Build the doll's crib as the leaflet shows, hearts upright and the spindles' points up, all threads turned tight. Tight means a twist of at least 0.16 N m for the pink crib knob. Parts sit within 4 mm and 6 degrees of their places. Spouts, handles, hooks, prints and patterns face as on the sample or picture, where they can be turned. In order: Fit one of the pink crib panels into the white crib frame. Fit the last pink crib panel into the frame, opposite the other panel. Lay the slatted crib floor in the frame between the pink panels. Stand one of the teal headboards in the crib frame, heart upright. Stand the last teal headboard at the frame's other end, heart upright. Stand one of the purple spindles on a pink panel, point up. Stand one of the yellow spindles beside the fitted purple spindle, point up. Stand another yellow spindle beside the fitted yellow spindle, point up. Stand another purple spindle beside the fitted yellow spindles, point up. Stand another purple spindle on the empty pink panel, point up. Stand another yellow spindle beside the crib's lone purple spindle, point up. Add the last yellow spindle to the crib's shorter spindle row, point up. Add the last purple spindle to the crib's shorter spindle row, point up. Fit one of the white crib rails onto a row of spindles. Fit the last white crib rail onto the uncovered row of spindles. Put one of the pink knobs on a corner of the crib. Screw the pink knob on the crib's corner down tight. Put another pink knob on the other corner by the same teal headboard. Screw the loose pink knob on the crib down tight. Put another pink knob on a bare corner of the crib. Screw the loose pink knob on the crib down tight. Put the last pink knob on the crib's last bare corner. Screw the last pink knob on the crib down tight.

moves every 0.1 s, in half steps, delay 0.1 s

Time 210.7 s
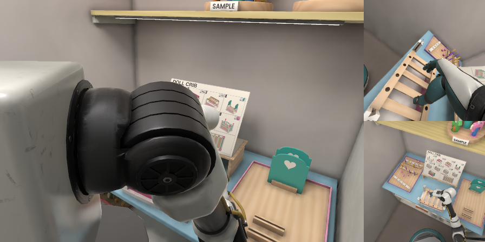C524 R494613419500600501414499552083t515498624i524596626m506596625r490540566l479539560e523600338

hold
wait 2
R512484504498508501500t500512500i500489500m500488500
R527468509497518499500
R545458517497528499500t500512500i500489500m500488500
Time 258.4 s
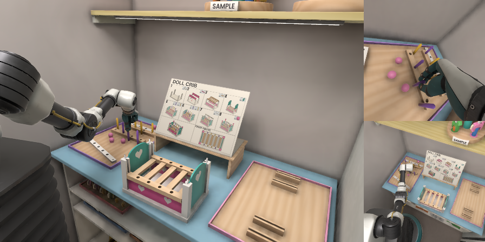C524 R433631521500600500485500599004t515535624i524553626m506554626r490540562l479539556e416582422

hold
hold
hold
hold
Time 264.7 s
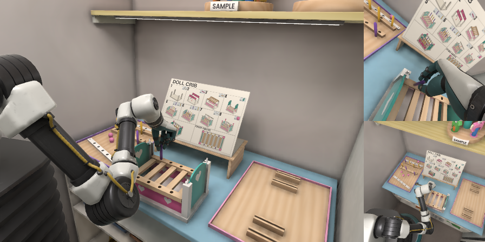C524 R483613446498600497556503583012t515531625i524557626m507558625r490541561l479540555e461598355

Rt500490500m500515500l500499503
Rt500495500i499509500m500508500r500500502
Rr500500502l500499502
Rl500500502
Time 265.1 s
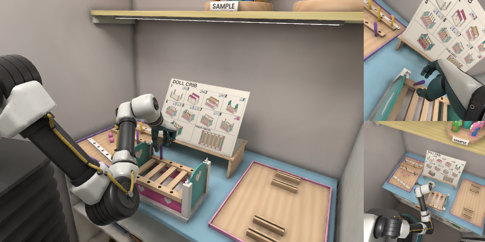C524 R483613446498600497556503583037t515521625i524573625m507573625r490541563l478539558e461598355

Ri500499500r499500502
hold
hold
Rr500499501
R498490501
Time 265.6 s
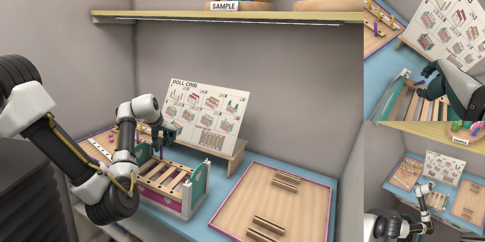C524 R483613446498600497556503583037t515521625i524572625m507573625r490541565l478539560e461598355

R498468501
R498442510501498502500
R496424525503492503500
R493428538502488506500
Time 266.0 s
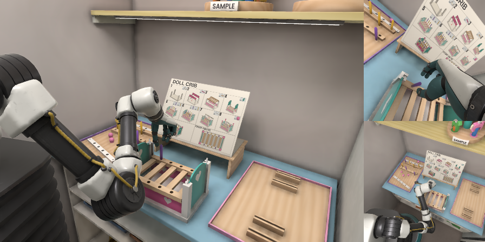C524 R483603448497600498555503584037t515521625i524572625m507573625r490540566l478539560e466595359

R494448542504486507500
R496472535502490506500
R496488520503494503500
hold
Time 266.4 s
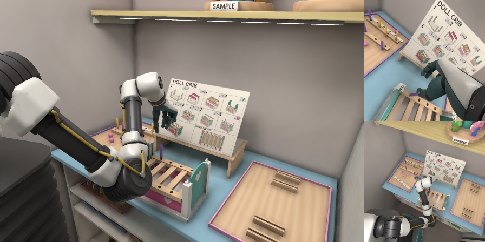C524 R482596455494600499548504587037t515521625i524572625m507573625r490540566l478539560e467593368

hold
R499502498
hold
B500500501
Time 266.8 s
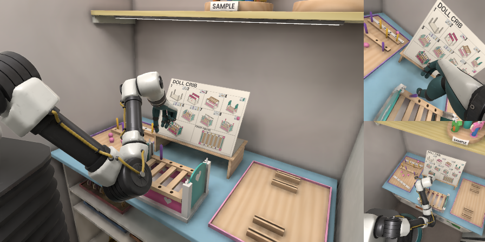C524 R482596455494600500548503588037t515521625i524572625m507573625r490540566l478539560e468593367

B503497511
B509493528
B514489546
B517487556
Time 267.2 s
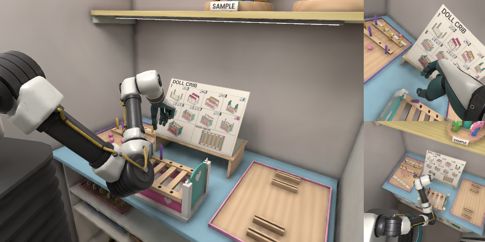C524 R478595465494600500542503591037t515521625i524572625m507573625r490540566l478539560e470593377

B518486557
B515488549
B510492533
B504497514
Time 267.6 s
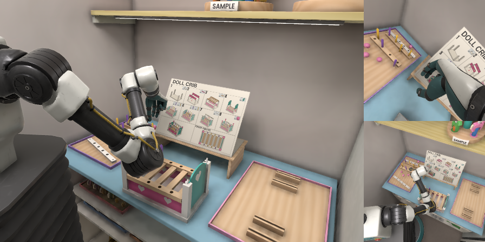C524 R469596486494600498528504596037t515521625i524572625m507573625r490540566l478539560e473593397

hold
hold
hold
hold
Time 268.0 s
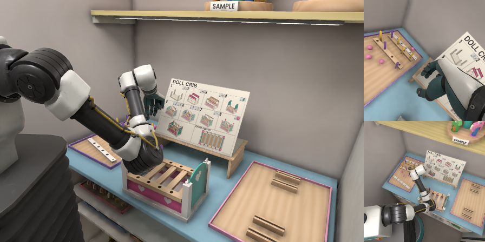C524 R468596485494600499528503596037t515521625i524572625m507573625r490540566l478539560e473593397

hold
hold
R497500504500498500500
R489494526500492504500
R481486554502486508500
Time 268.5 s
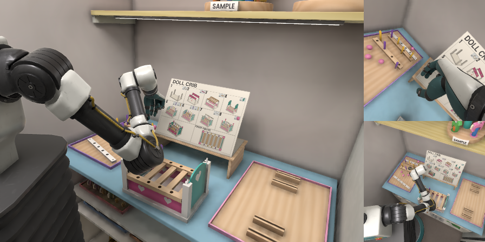C524 R468596486493600498527503596037t515521625i524572625m507573625r490540566l478539560e472593399

R473482583503480510500
R468484604503480510500
R469490615
R476500618502500499500
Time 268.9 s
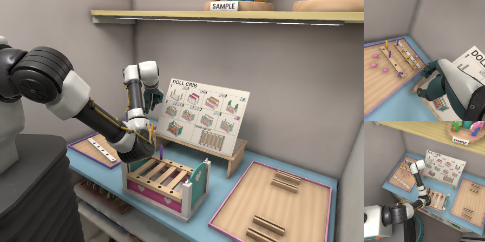C524 R463592503487599498515504599037t515521625i524572625m507573625r490540566l478539560e458591419

R487518614503512489500
R496538609503522485500
R504564594501524481500
R507584576500524484500
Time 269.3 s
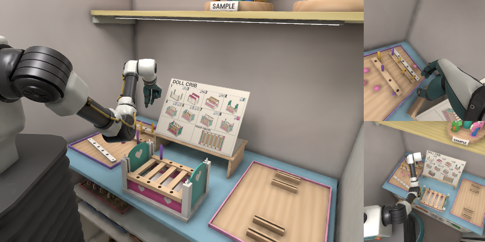C524 R462597525492600500523502597037t515521625i524572625m507573625r490540566l478539560e442585435

R507596551499518487500
R506592528502512492500
R504578511502506495500
R502560504
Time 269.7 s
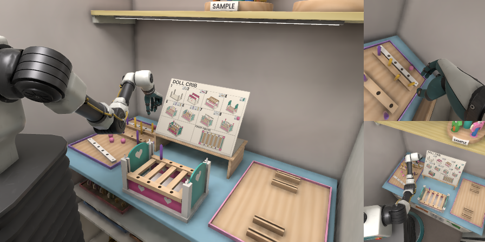C524 R463614535499600499533501594037t515521625i524572625m507573625r490540566l478539560e436584437

R500534500
R499516498502502499500
hold
hold
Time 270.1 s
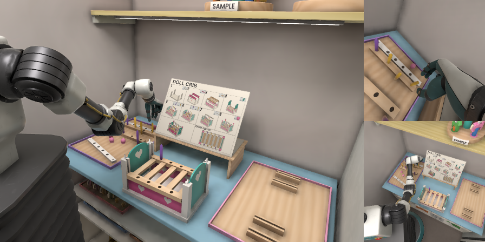C524 R463620535500600500534500594037t515521625i524572625m507573625r490540566l478539560e436585436

hold
hold
hold
R500498496
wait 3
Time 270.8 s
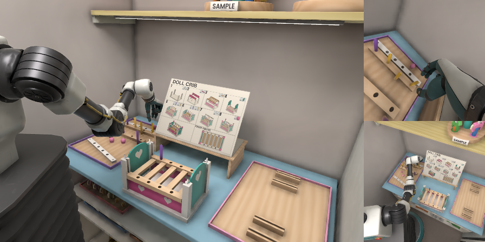C524 R464619535500600500534500594037t515521625i524572625m507573625r490540566l478539560e436585436

R499516503t500505500i500496500m500496500
R500532504
R498544505t500505500i500496500m500496500
R500544504t499505500i500496500m500496500
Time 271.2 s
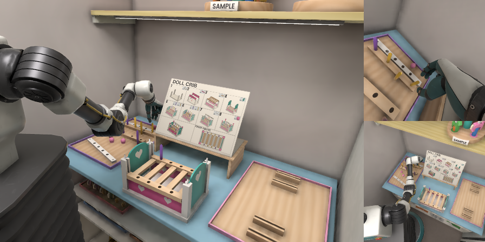C524 R464623536500600500534500594029t516525625i524569625m507569625r490540566l478539560e436585436

R498540501t499504500i500496500m500496500
R499532498t500504500i500496500m500496500
Rt500504500i500496500m500496500
R499506498t500504500i500496500m500496500
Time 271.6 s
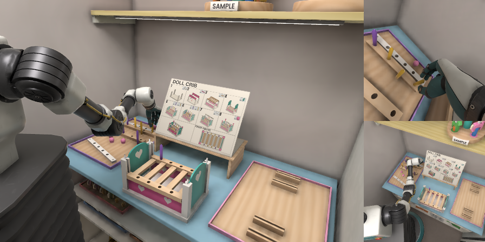C524 R464631536500600500534500594020t515530625i524564625m507565625r490540566l478539560e435585436

Rt500505500i500496500m500496500
Rt500505500i500496500m500496500
Rt500505500i500496500m500496500
Rt500505500i500496500m500495500
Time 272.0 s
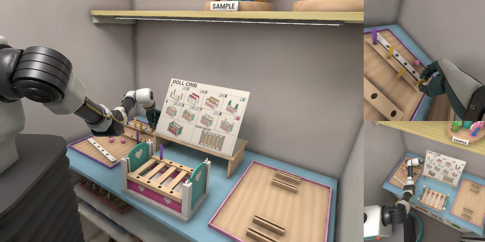C524 R464631536500600500534500594010t515535625i524560625m507560625r490540566l478539560e435585436

Rt500505500i500496500m500495500
Rt500500499i499500500m500495500
Rt500502499i500499500m499500500
Rt500507498i499497499m499499499r500500499l501500499
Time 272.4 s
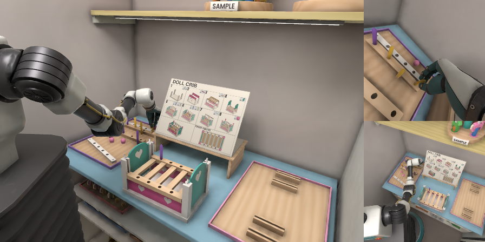C524 R464631536500600500534500594005t515537625i524558626m507555626r490540566l478539560e435585436

Rr500500497l501500497
Rt500506499
R497486499m500498499r500500497
R497466499r500501498l500501498
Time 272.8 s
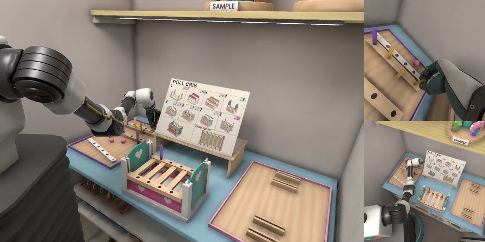C524 R464631536500600500534500594004t514538625i524558626m506556625r490540563l479539557e435585436

R498434496r500501498
R497410495
R493392488501498502500
R489384476
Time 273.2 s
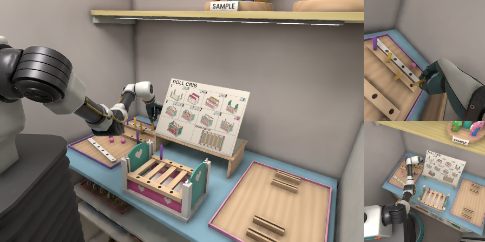C524 R464617536500600500534500594004t514538625i524558626m506556625r490541561l478540556e436584437

R486386462500498504500
R483390448502496508500
R483400432503496510500
R489414417503496510500
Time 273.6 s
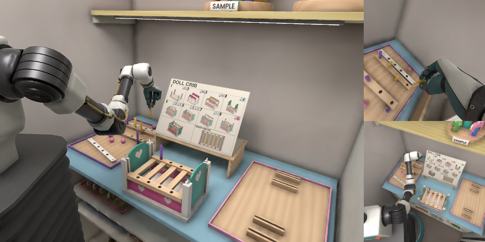C524 R461595528496600502532499595004t514538625i524558626m506556625r490541561l478540556e439585435

R498434417502498508500
R507456430499500507500
R509478454498502505500
R504490477
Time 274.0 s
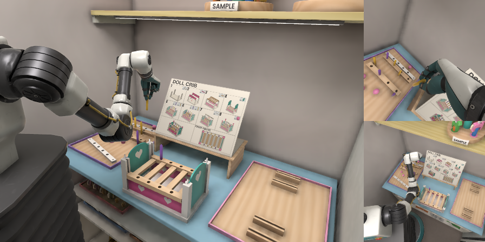C524 R461583514491600504532499595004t514538625i524558626m506556625r490541561l478540556e447588430

R499500494
hold
hold
hold
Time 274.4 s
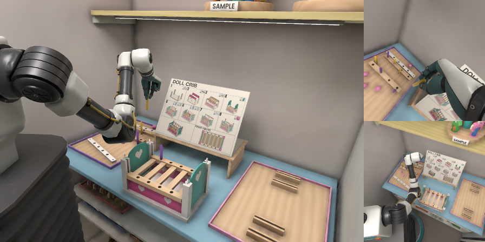C524 R461582512491599503532500595004t514538625i524558626m506556625r490541561l478540556e447588430

hold
B495501496
B482502488
B465504477
